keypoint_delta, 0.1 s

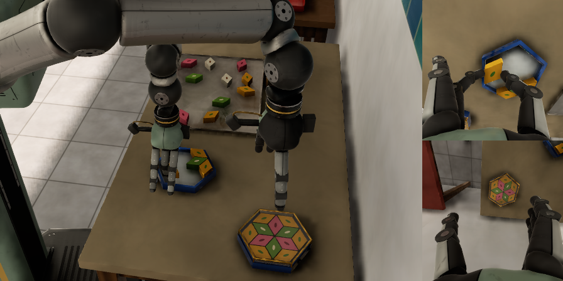R 123 649 664, 0 100 0, -3 0 100, 126, tips 0 -75 145, 23 74 147, 0 74 147, -23 74 147. L -102 876 917, 0 100 -2, 16 2 99, 27, tips 0 23 145, 23 -87 141, 0 -22 146, -23 -93 138. Base. Camera 1741, 0 65 76, 100 0 0

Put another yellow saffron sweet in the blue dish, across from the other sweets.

R500500500 L500505502497499484502500514t500494499i500496497m500509498r500500500 B500500500
